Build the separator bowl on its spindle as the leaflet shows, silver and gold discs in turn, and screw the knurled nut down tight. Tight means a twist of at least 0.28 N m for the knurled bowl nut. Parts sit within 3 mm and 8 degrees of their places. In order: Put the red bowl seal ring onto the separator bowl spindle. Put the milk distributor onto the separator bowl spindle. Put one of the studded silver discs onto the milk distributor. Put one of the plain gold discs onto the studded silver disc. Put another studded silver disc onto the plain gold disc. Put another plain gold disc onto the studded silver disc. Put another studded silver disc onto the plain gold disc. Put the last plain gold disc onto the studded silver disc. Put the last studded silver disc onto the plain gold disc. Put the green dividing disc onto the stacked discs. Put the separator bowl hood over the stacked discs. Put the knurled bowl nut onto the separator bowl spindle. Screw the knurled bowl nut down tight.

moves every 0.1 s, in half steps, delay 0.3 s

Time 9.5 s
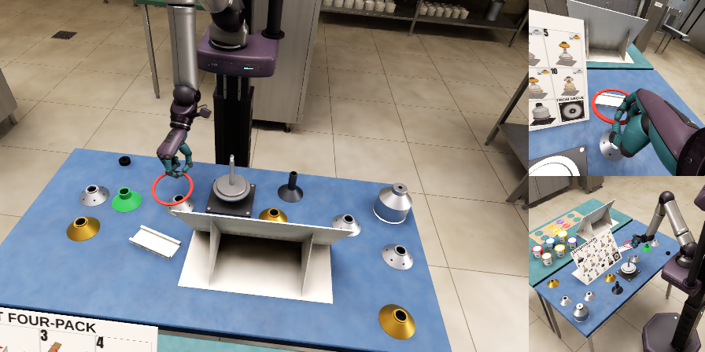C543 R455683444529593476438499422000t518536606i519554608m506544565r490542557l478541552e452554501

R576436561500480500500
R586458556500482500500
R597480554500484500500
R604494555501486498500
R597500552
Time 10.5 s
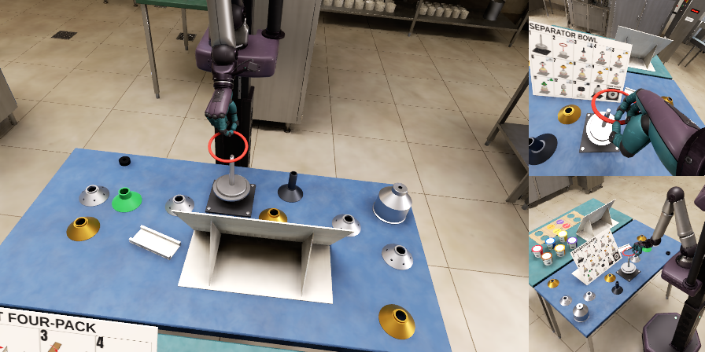C543 R489665470534593484458500409000t518536606i519554608m506544564r490542557l478541552e469533522

Rt500503500i500495497
R499502502
R495522496
R495546491
R494574488
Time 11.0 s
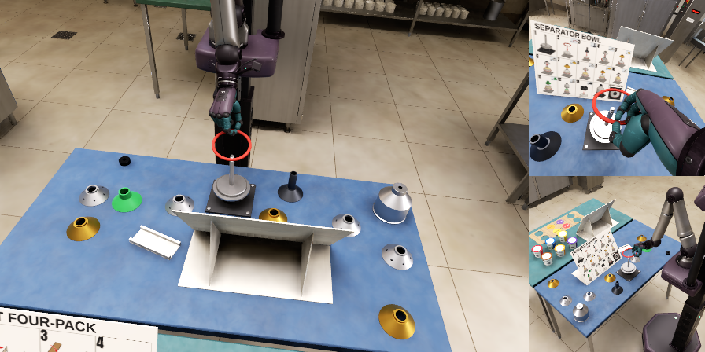C543 R491665471534593485458500409000t517536606i519554608m506544564r490542557l478541552e471533521

R496594489
R496608495
R497610500
R498604503
R498594506
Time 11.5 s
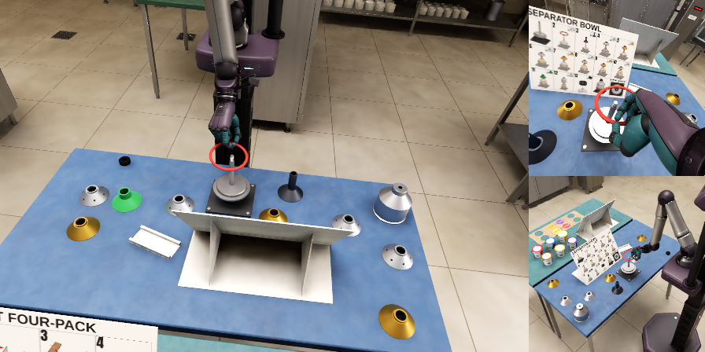C543 R491679469534593485458500409000t518536607i519553608m506544564r490542557l478541552e468543508

R499574504
R499556504
R499542504
R500534510
R499530512
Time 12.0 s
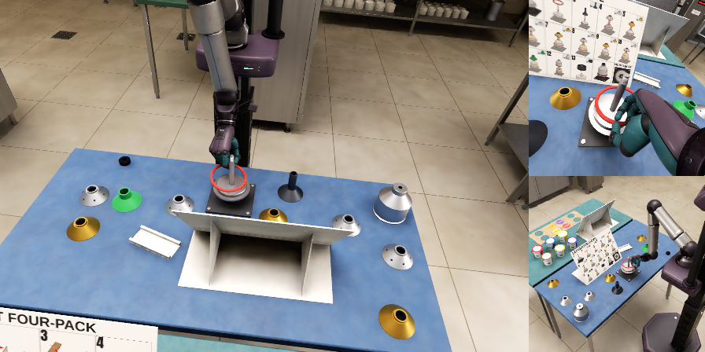C543 R490699469534593484458500409000t518536607i519553608m506544564r490542557l478541552e466567489

R500528513
R500520507
R499510504
hold
hold
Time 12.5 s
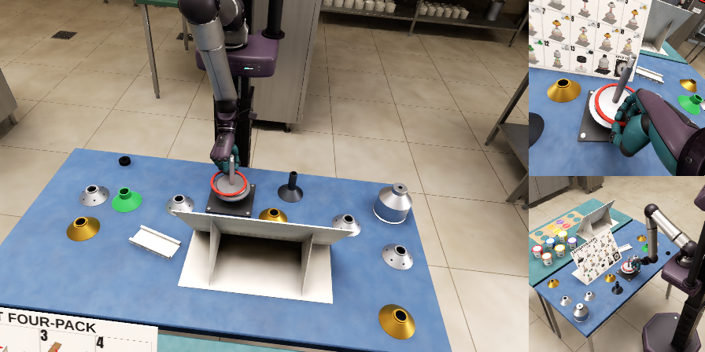C543 R491707471534593484458500409000t518535607i519553608m506544564r490542557l478541552e466577484

R497498500
R500494497
R505494494
R512496494
R513500500
